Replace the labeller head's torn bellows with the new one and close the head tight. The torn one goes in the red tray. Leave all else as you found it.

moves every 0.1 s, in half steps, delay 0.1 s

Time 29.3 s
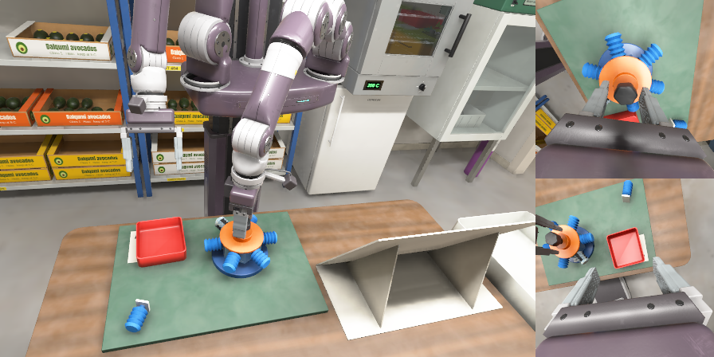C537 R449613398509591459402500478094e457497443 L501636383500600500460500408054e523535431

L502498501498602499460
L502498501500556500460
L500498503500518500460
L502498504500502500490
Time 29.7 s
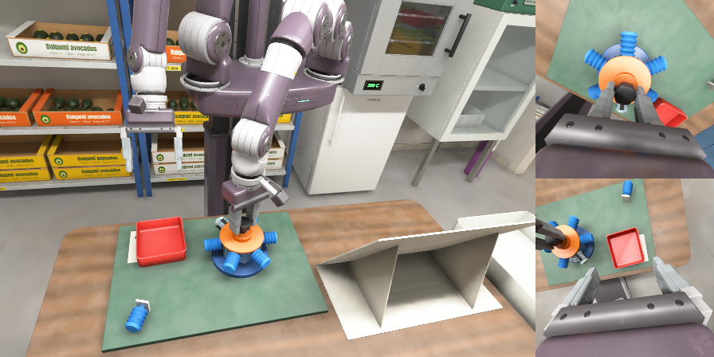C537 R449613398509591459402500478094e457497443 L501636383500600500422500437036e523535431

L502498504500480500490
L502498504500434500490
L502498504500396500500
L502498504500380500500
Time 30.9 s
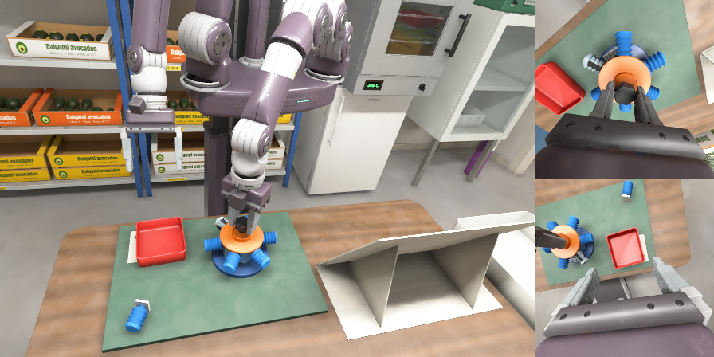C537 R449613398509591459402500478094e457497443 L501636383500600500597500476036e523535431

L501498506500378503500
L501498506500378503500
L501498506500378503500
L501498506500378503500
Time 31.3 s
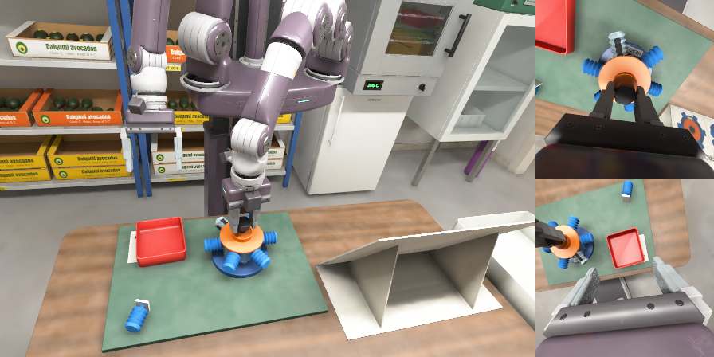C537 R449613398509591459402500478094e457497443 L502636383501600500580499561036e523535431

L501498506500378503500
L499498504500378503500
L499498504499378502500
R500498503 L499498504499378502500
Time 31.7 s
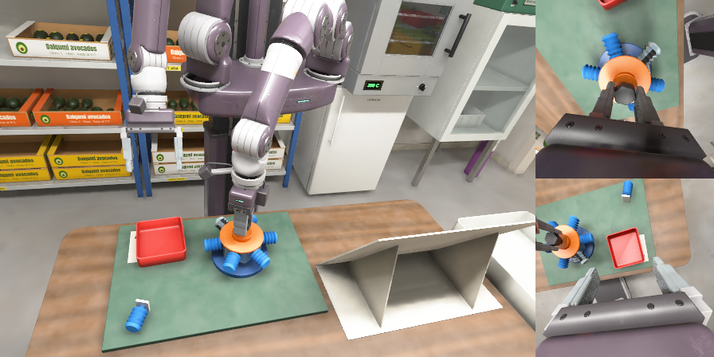C537 R449613398509591459402500478094e457497443 L502636383501600501502499600036e523535431

L499498504499378502500
L499498504499378502500
L499498504499396502500
L499498504500442500500
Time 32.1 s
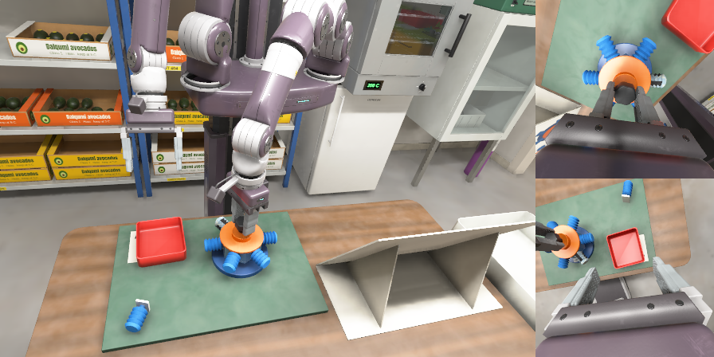C537 R449613398509591459402500478094e457497443 L502636383500600500426500568036e523535431

L500498503500482500500
hold
hold
L500498503500500500518
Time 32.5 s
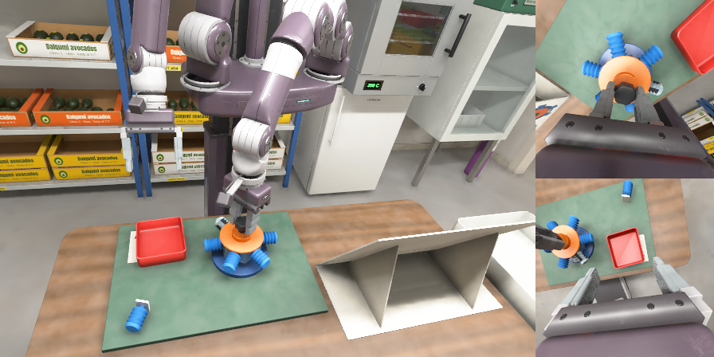C537 R449613398509591459402500478094e457497443 L502636383500600500421500562036e523535431

hold
hold
hold
L500498503498516499500
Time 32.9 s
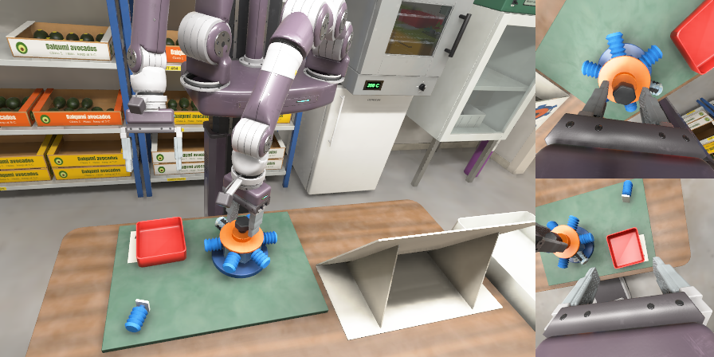C537 R449613398509591459402500478094e457497443 L501636383500600501421500562054e523535431

L500498503498558499500
L500498503500594500500
L502498501500608500500
L502498501500610500500
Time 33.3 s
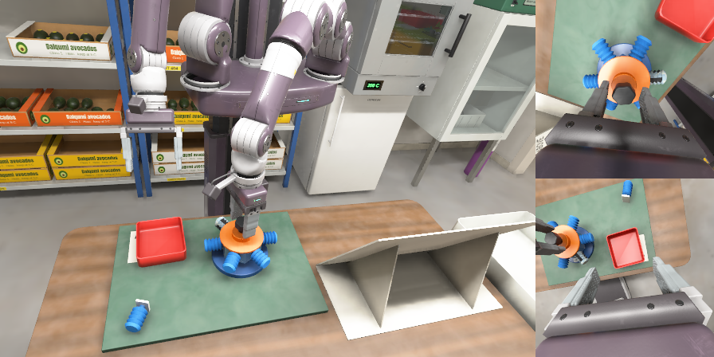C537 R449613398509591459402500478094e457497443 L501636383500600500468500595054e523535431

L500498503500608500500
L502498504500608500500
L502498501500608500500
L502498501500610500500
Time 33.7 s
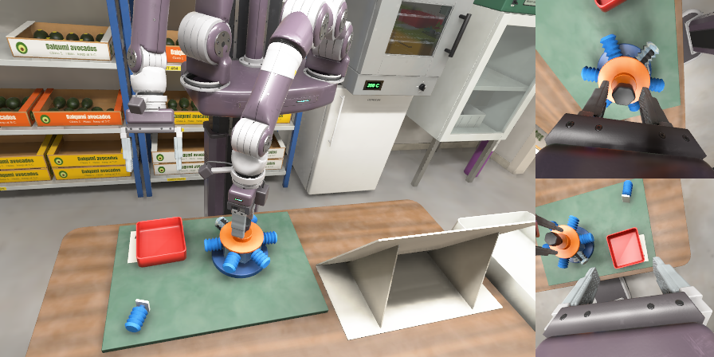C537 R449613398509591459402500478094e457497443 L501636383500600500546500589054e523535431

L500498503500610500500
L500498503500610500500
L500498503500608500500
L502498501498608499500
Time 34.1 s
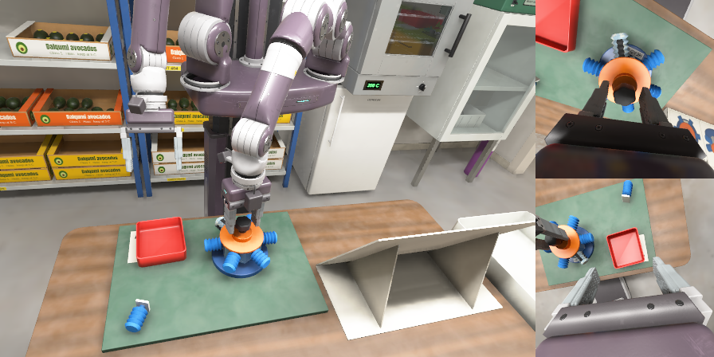C537 R449613398509591459402500478094e457497443 L501636383500600500596500528054e523535431

L502498501498608499500
L502498504500610500500
L502498504500610500500
Re500500500 L502498501500608500500e498494496
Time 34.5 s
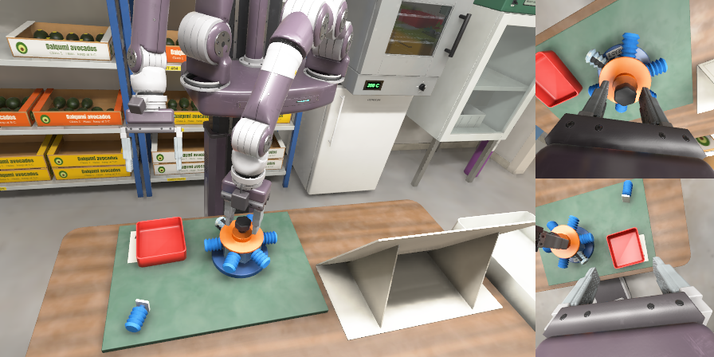C537 R449613398509591459402500478094e457497443 L501636383500600500587500450054e523535432

L502498501500610500500
L500498503498610499500
L500498503498610499500
L502498504498608499500
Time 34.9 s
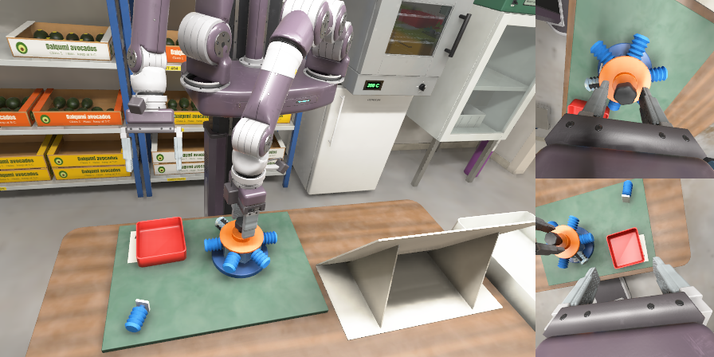C537 R449613398509591459402500478094e457497443 L501636383500600500524500403054e523534431

L502498504500608500500
L502498501500608500500
L502498501498610499500
L500498503498610499500
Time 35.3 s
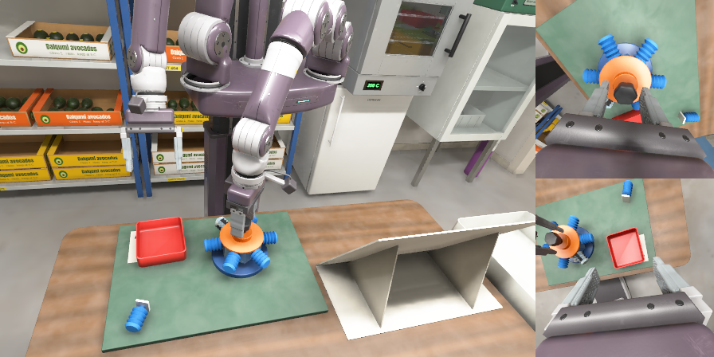C537 R449613398509591459402500478094e457497443 L502636383500600500446500416054e523534431

L500498503500610500500
L500498503500592500500
L502498501500550500500
L502498501498516499500
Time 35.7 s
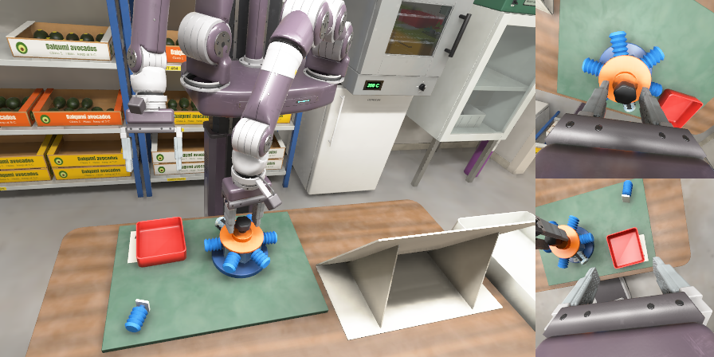C537 R449613398509591459402500478094e457497443 L501636383500600501407500463054e523534431

hold
hold
L500498503500500500460
L500498503500500500460
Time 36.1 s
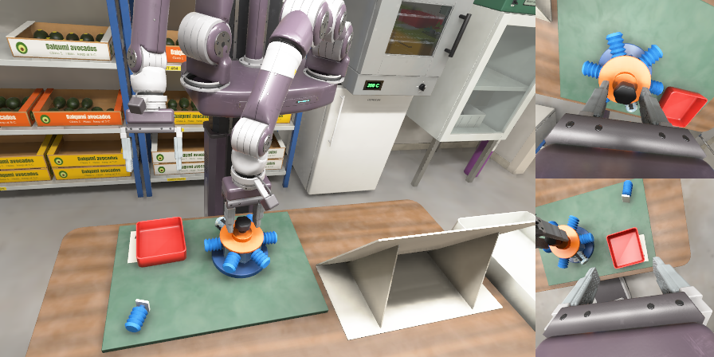C537 R449613398509591459402500478094e457497443 L501636383500600500407500464037e523534431

L500498503500500500463
hold
L502498501499482502500
L502498501499442502500
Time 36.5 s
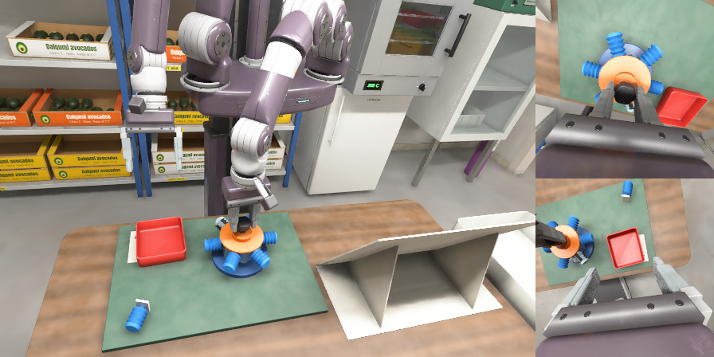C537 R449613398509591459402500478094e457497443 L501636383500600500409500459036e523534431

L502498501500406503500
L502498501500392503500
L502498504499390502500
L502498504499392502500
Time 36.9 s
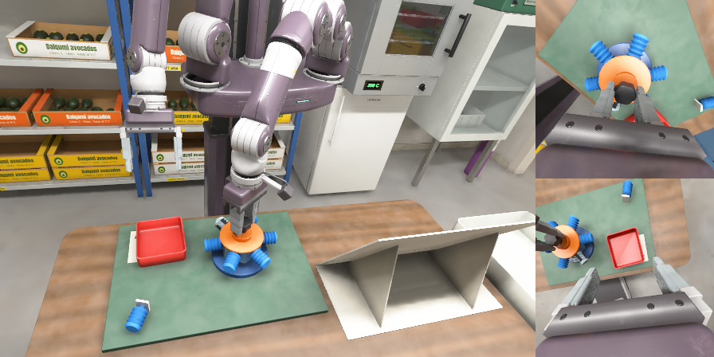C537 R449613398509591459402500478094e457497443 L501636383500600500460500408036e523534431

L502496504499392502500
L502496504499390502500
L502496504499390502500
L502496504499390502500
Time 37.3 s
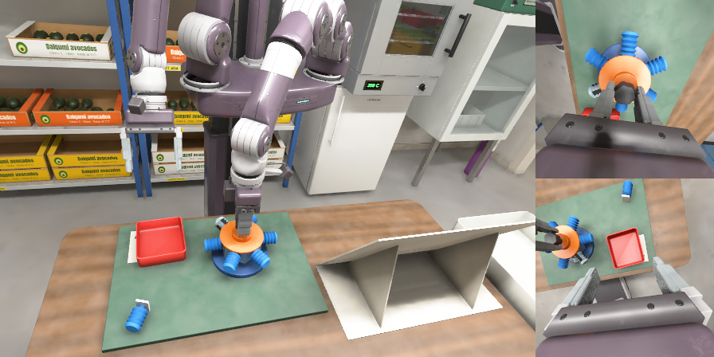C537 R449613398509591459402500478094e457497443 L501636383500600500538500408036e523534431

L504496505500390500500
L504496505500390500500
L502496507500392500500
L502496507500392500500
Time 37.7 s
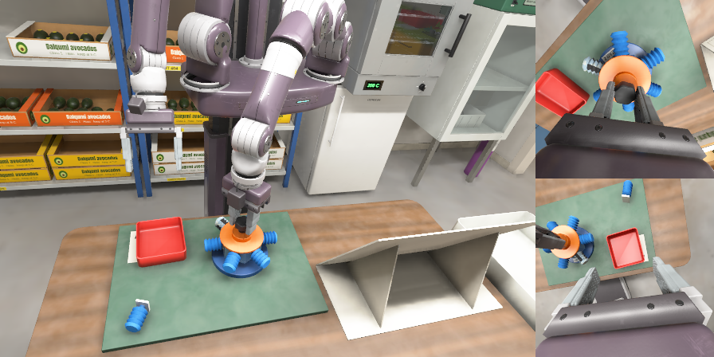C537 R449613398509591459402500478094e457497443 L501636383500600500593500463036e523534431

L502496507502390501500
L501494506502390501500
L501494506502390501500
L500494507500392503500
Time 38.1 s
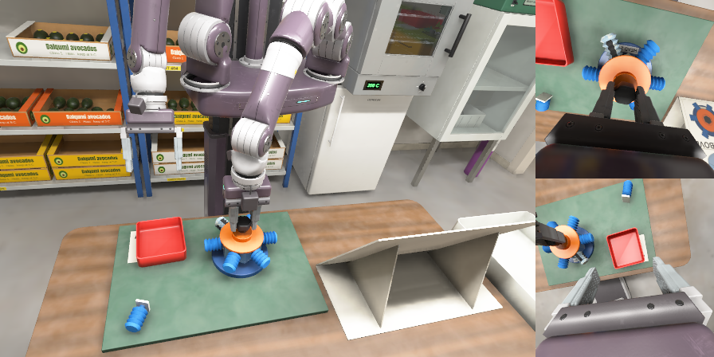C537 R449613398509591459402500478094e457497443 L502636383501600500591499542036e523534431

L500494507500390503500
L500494507500390503500
L498494506499390502500
L498494506499392502500
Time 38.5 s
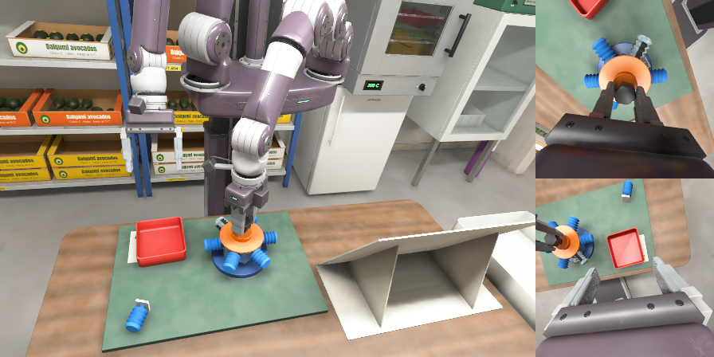C537 R449613398509591459402500478094e457497443 L502636383501600500532499595036e523534431

L499494504499392502500
L499494504499390502500
L499492504499390502500
L498492503499390502500
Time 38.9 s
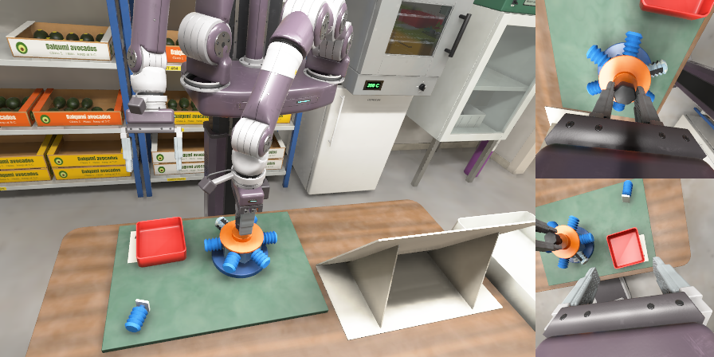C537 R449613398509591459402500478094e457497443 L502636383501600501454500589036e523534431

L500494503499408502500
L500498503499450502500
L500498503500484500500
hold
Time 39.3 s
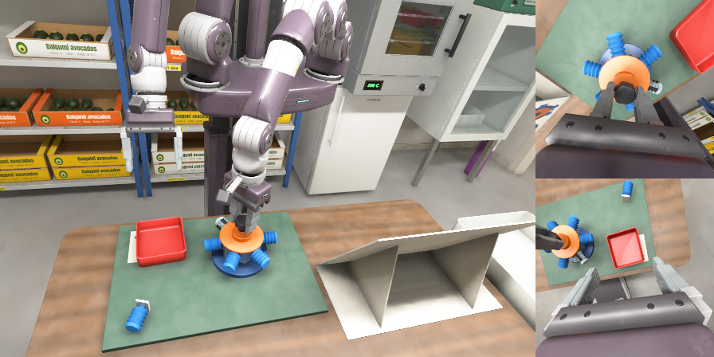C537 R449613398509591459402500478094e457497443 L502635383500600500421500561036e523534432

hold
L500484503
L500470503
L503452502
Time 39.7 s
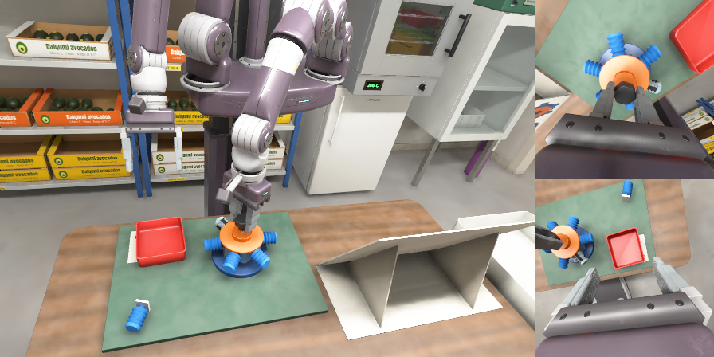C537 R449613398509591459402500478094e457497443 L501632383500600500421500562037e523532432

L510442507498500503500
L541452522494502511500
R506498502500498500472 L574474539491502518500
R524502498500492500500e503500487 L592492548487502523500e572430518
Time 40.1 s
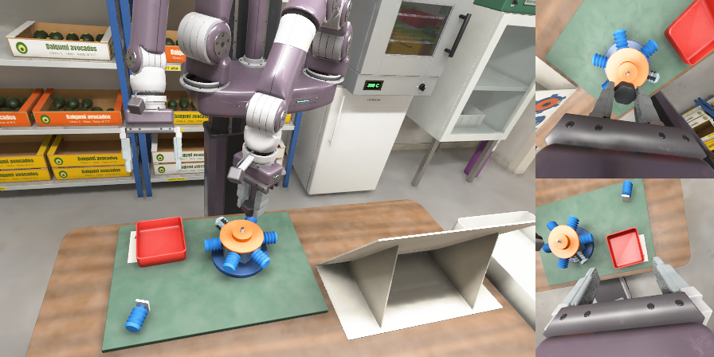C537 R449613398510591459403500478077e457497443 L509623387492600496422497562036e531519436

R546506492502486501500e510504480 L596500549485502523500
R572514485502478501500 L599502548481500521500
R591520479502470501500 L599504551479500517500
R603518478500466500500 L596500549476500512500
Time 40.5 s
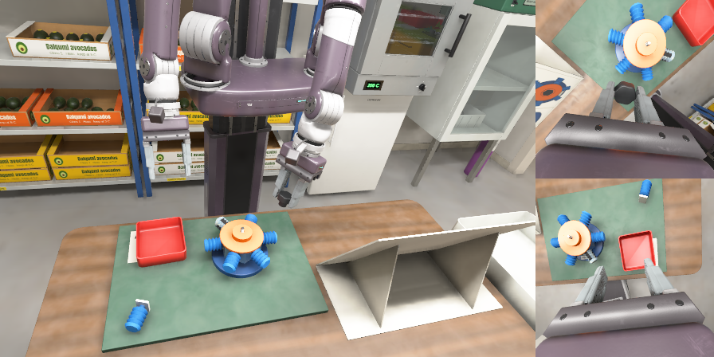C537 R463616394515592462407500463066e462499439 L529624397476595482423493563036e547510443

R607518479500466500500e536510437 L589502545476500509500
R608520477498464499500 L568504537478500506500
R606524473498464499500 L543504523486500502500e529510545
R601528474498466496500 L519500512493500500500
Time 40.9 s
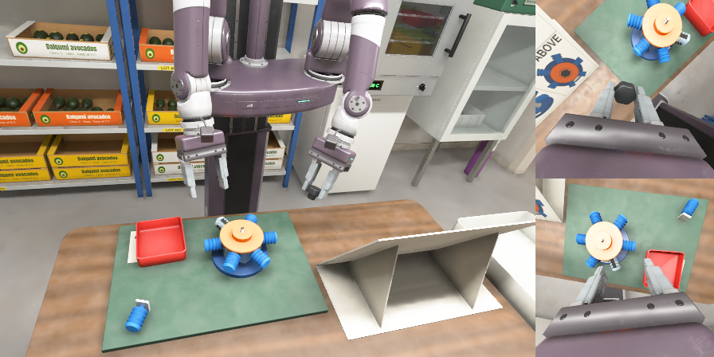C537 R486621389523592467419499441066e471503428 L544624404472590467423499564036e558514458

R589532475498470496500 L505500504
R563536480497482498500
R534534488
R512520497
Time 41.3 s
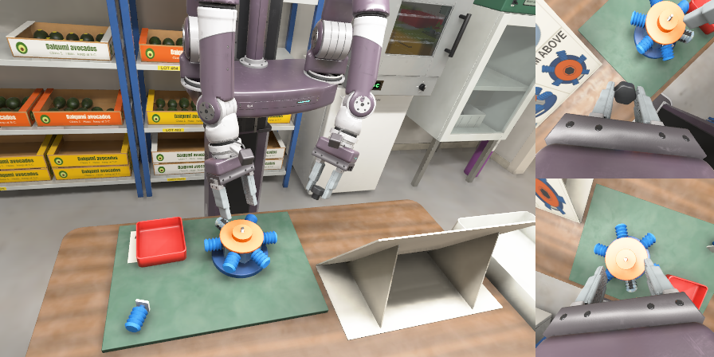C537 R500629385528591470428500430066e478511422 L545625404472590466423500564036e558514459

R503506500
hold
L500498503
hold
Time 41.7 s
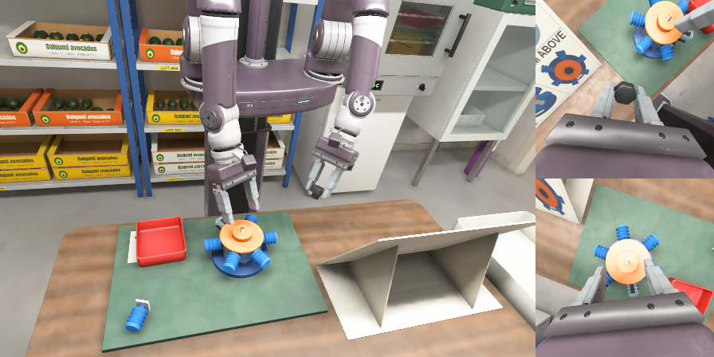C537 R501630384529591470428500430066e479512422 L545625405472590466423500564036e558514459

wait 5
R499498502
hold
hold
hold
R507512490500498500500
R516526479
R515538481
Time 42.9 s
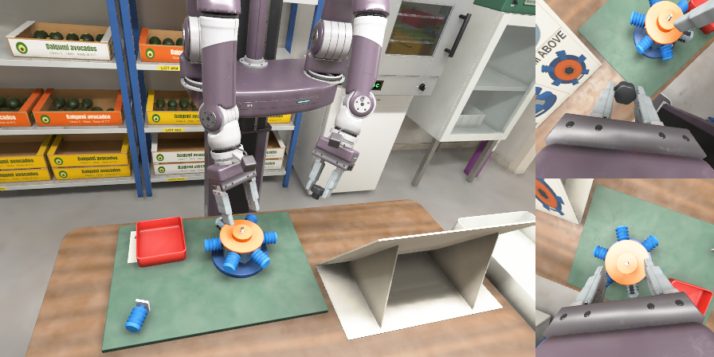C537 R502632383529591470429500430066e480515419 L545625405472590466423500564036e558514459

R510542487
R505536496
R500524503
R499512504
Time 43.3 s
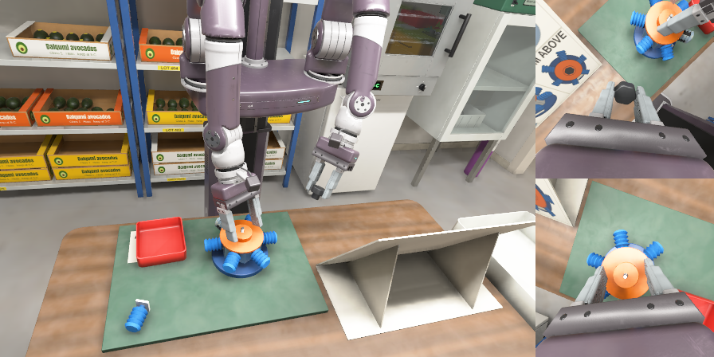C537 R504640380529591470429500430066e481522416 L545625405472590466423500564036e558514459

hold
hold
R499498502500500500460
R499498502500500500460
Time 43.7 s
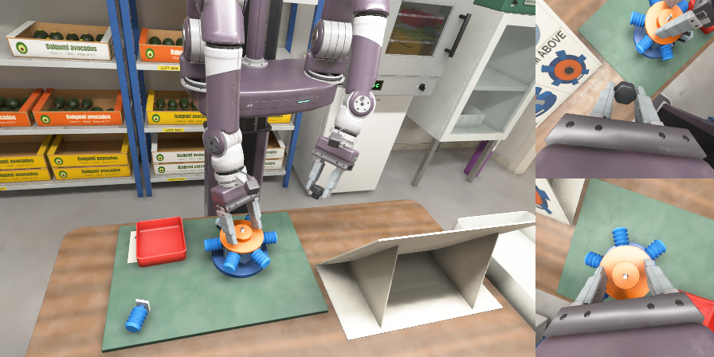C537 R503641380529591470429500430064e481523416 L545625405472590466423500564036e558514459

R499498502498500499460
R500498503498500499490
R500498503500500500490
R500498503500500500490
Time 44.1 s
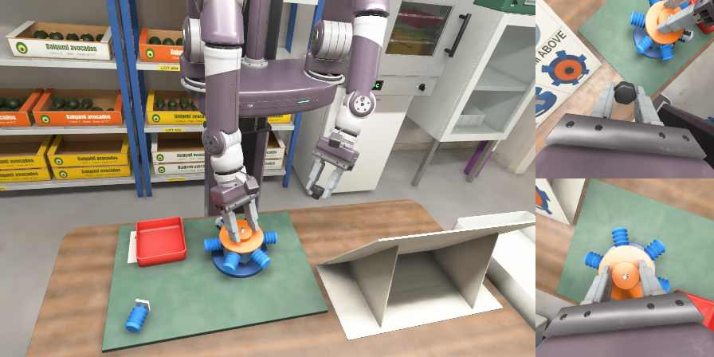C537 R503641380530591470429500430047e481523416 L545625405472590466423500564036e558514459

hold
hold
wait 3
R500480500
R500462500
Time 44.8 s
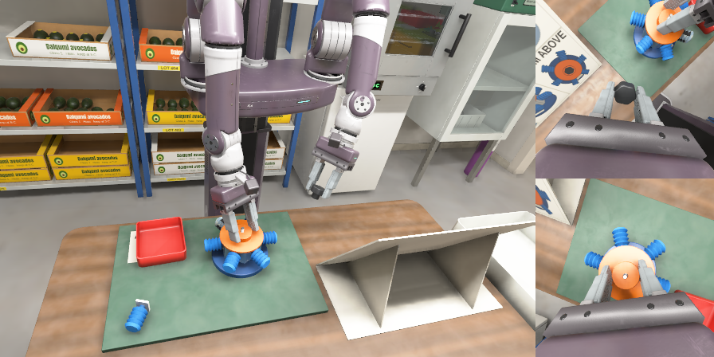C537 R503641380530591470429500430047e481522416 L545625405472590466423500564036e558514459

R502450501
R497448498
R480454477
R460466454
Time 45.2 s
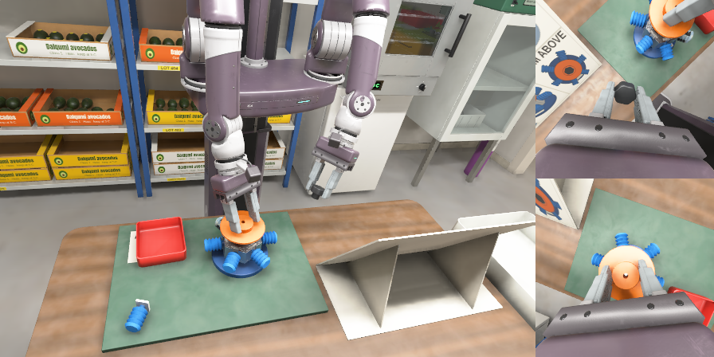C537 R503630379530591470429500430047e479513417 L545625405472590466423500564036e558514459

R440486434
R428502420
R425514417
R427524421
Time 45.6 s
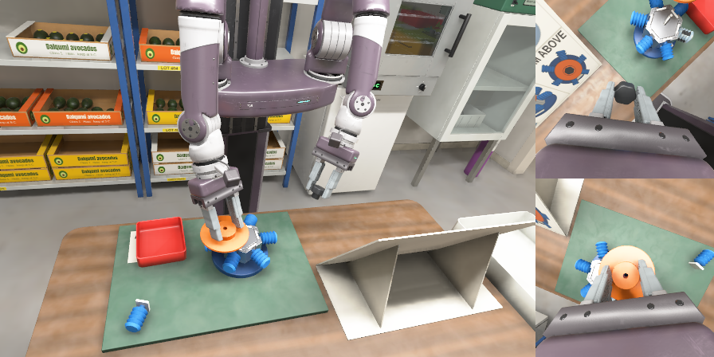C537 R490629364530591471429501429047e470513404 L545625405472590466423500564036e558514459

R442550438
R460576457
R479590479
R494588495
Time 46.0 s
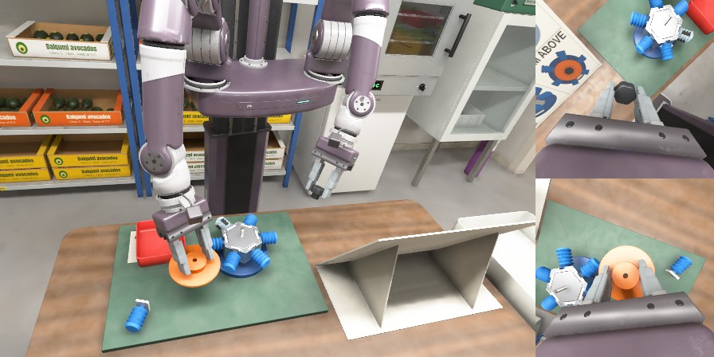C537 R479642352530591471429501429047e463528394 L545625405472590466423500564036e558514459

R500568503
R501544506
R501528506
R502520504 L500498503
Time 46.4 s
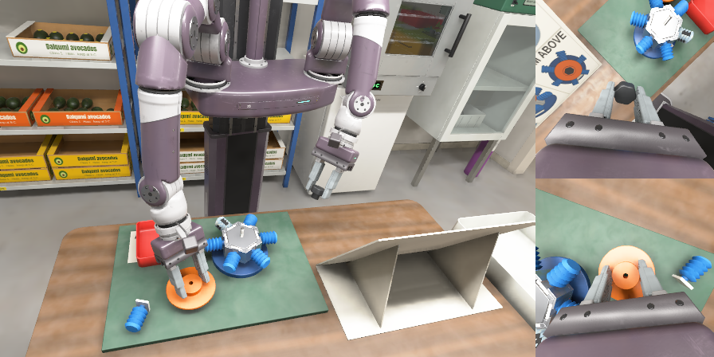C537 R478655352530591470429500429047e463539392 L545625405472590466423500564036e558514459

R502510501
R502504504
hold
hold
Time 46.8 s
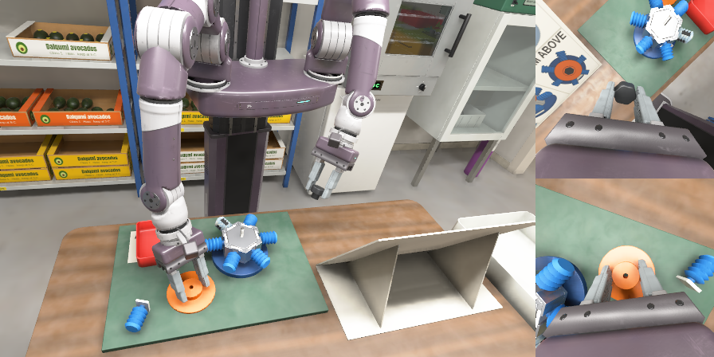C537 R478658352529591470429500430047e463540392 L545625405472590466423500564036e558514459

R500498503500500500511
hold
hold
hold
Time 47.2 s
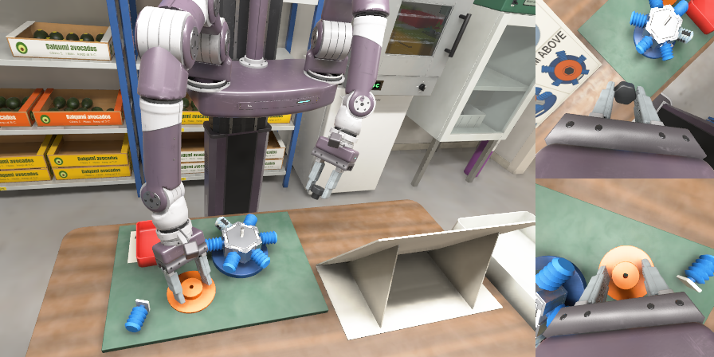C537 R478658352529591470429500430058e463541392 L545625405472590466423500564036e558514459

R502486501
R502466501
R502440501
R502416501498500499500
R507412518500500497492
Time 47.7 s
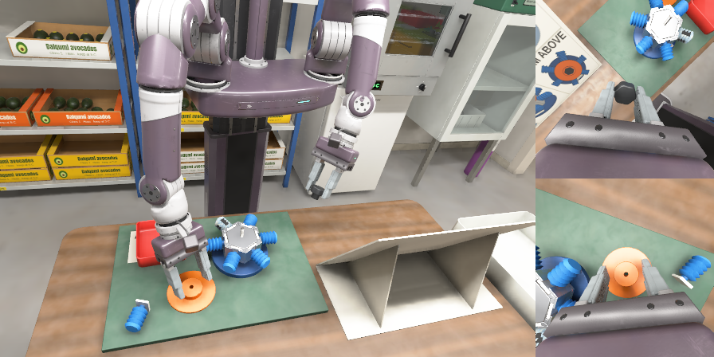C537 R478649351529591470429499430058e463530394 L545625405472590466423500564036e558514459

R514420544500500497500
R523444568
R530474589498498499500
R533494601e518484549
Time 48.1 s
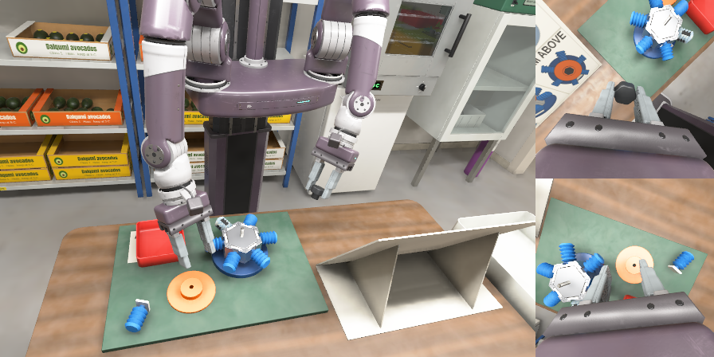C537 R481635361530590469429500430050e465518405 L545625405472590466423500564036e558514459

R534500604500500497500
R532502603
R531500597
R525506579501498498500
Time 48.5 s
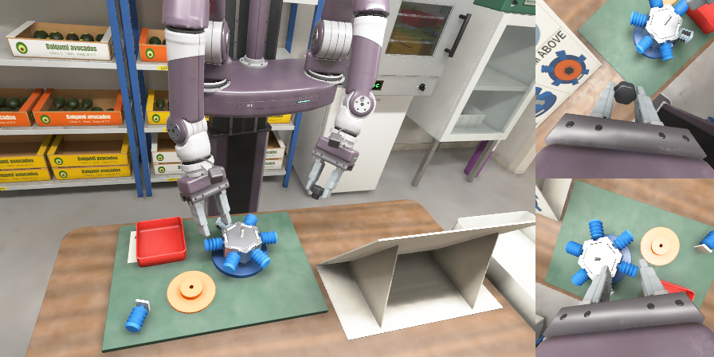C537 R488635383531589468429500430050e470516416 L545625405472590466423500564036e558514459

R516518555
R508520529
hold
hold
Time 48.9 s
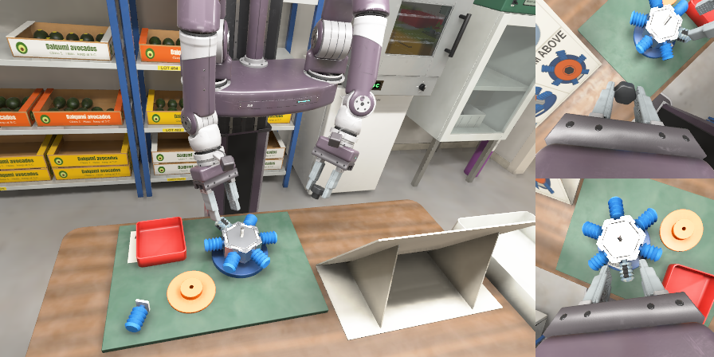C537 R491638392532589468429500429050e471519419 L545625405472590466423500564036e558514459

R500498503
hold
hold
hold
